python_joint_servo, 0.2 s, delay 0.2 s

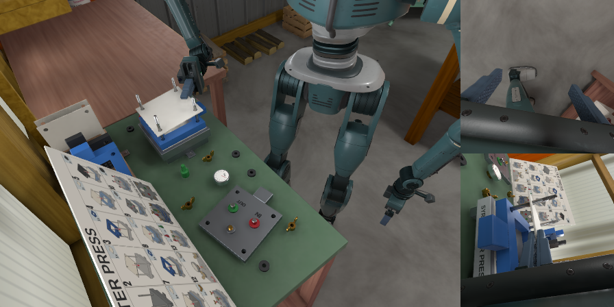R joints 39 92 -115 122 -99 -67 -114, 309 -342 982, 95 31 -5, 6 -3 100, 2. L joints 6 34 -94 49 -161 15 -25, 97 327 495, -1 -1 -100, 99 -17 -1, 110. Torso joints 489. Camera 853 134 1533, -55 -35 -75, -46 88 -7
right.servo_j([0.676, 1.607, -2.015, 2.129, -1.733, -1.167, -1.983])
right.gripper.move(0.002)
left.servo_j([0.113, 0.594, -1.637, 0.854, -2.818, 0.260, -0.429])
left.gripper.move(0.110)
torso.move(0.489)

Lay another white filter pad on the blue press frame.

right.servo_j([0.656, 1.546, -2.023, 2.069, -1.712, -1.181, -1.972])
right.gripper.move(0.000)
